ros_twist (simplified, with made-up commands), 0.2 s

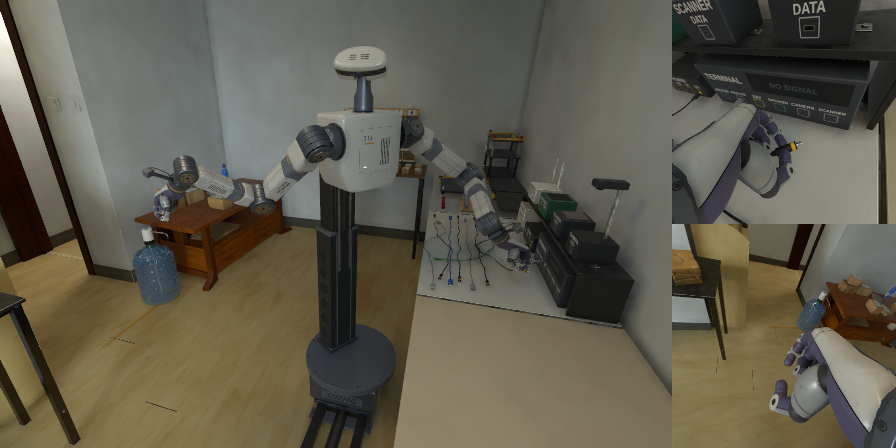R -191 -692 288, 4 -33 -94, -99 -13 0, 11, tips 17 28 106, 17 66 108, 7 43 74, -10 40 66, -21 39 59. L 558 351 78, 41 -9 -91, -21 -98 0, 0, tips 18 -36 106, 19 -56 108, 7 -46 62, -10 -44 55, -22 -42 50. Base. Camera 1029 -828 719, -75 54 -39, 59 81 -1

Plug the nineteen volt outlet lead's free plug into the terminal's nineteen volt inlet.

right_twist: {linear: {x: 0.000, y: 0.000, z: 0.000}, angular: {x: 0.00, y: 0.00, z: 0.00}}
right_gripper: {position: 0.012}
right_thumb: {thumb_x: 0.000, thumb_y: 0.000, thumb_z: 0.000}
right_index: {index_x: 0.000, index_y: 0.000, index_z: 0.000}
right_middle: {middle_x: 0.000, middle_y: 0.000, middle_z: 0.000}
right_ring: {ring_x: 0.000, ring_y: 0.000, ring_z: 0.000}
right_little: {little_x: 0.000, little_y: 0.000, little_z: 0.000}
left_twist: {linear: {x: -0.039, y: 0.086, z: 0.005}, angular: {x: -0.01, y: 0.04, z: 0.68}}
left_gripper: {position: 0.000}
left_thumb: {thumb_x: -0.003, thumb_y: 0.025, thumb_z: 0.018}
left_index: {index_x: -0.002, index_y: -0.022, index_z: 0.018}
left_middle: {middle_x: 0.000, middle_y: 0.000, middle_z: 0.000}
left_ring: {ring_x: 0.000, ring_y: 0.000, ring_z: 0.000}
left_little: {little_x: 0.000, little_y: 0.000, little_z: 0.000}
cmd_vel: {linear: {x: 0.000, y: 0.000}, angular: {z: 0.00}}
